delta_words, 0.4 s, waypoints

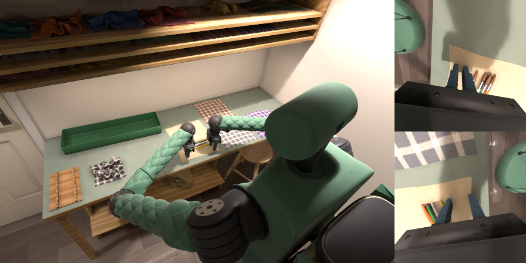R 144 1023 971, 0 100 0, 44 0 -90, 38. L -21 1022 893, -1 100 -1, -44 0 90, 10. Base. Camera 1045, 3 68 74, 100 -4 0

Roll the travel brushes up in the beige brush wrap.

R left 1 down 1 away 3 L left 3 down 4 away 4 tipaway 0 open 28 B500500500
